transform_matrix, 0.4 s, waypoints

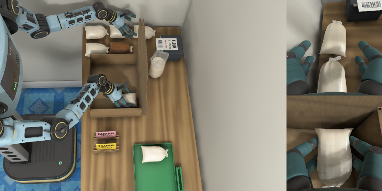R 548 51 47, 64 -10 -76, 1 -99 14, 49, tips 18 -33 131, 19 33 131, -19 32 131, -19 -31 131. L 586 464 87, 74 6 -67, 1 -100 -9, 93, tips 19 55 131, 19 -54 131, -19 -54 131, -19 54 131. Base. Camera 464 -545 1465, 10 40 -91, 99 -6 9
right matrix: 0.765 0.009 0.644 0.548 0.098 -0.990 -0.102 0.051 0.637 0.142 -0.758 0.047; gripper: 0.049; thumb: 0.018 -0.033 0.131; index: 0.019 0.033 0.131; middle: -0.019 0.032 0.131; ring: -0.019 -0.031 0.131
left matrix: 0.669 0.006 0.743 0.586 -0.062 -0.996 0.064 0.464 0.741 -0.089 -0.666 0.087; gripper: 0.093; thumb: 0.019 0.055 0.131; index: 0.019 -0.054 0.131; middle: -0.019 -0.054 0.131; ring: -0.019 0.054 0.131
base: 0.000 0.000 0.000

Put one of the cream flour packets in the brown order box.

right matrix: 0.765 0.012 0.644 0.548 0.099 -0.990 -0.100 0.051 0.636 0.140 -0.759 0.045; gripper: 0.074; thumb: 0.019 -0.046 0.131; index: 0.019 0.045 0.131; middle: -0.019 0.046 0.131; ring: -0.019 -0.046 0.131
left matrix: 0.669 0.006 0.744 0.586 -0.063 -0.996 0.065 0.464 0.741 -0.090 -0.666 0.087; index: 0.019 -0.055 0.131; middle: -0.019 -0.055 0.131; ring: -0.019 0.055 0.131
